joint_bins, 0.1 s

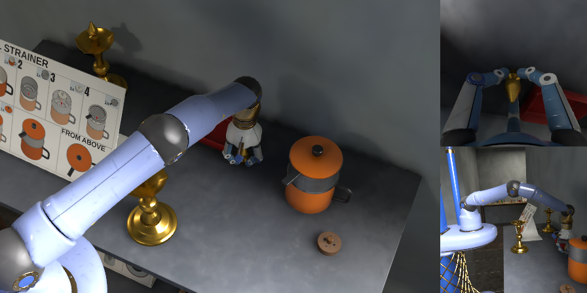R joints 28 70 24 55 -27 60 -81, 646 -186 20, -1 -1 -100, 24 97 -1, 19, tips 0 -17 146, 13 8 146, -17 11 146. Torso joints 586. Base. Camera -218 -548 1296, 54 27 -79, 44 -90 -1

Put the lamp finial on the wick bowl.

129 121 129 134 129 130 129 8 128 128 128 128 128 128 128 128 128 128 128 128 128
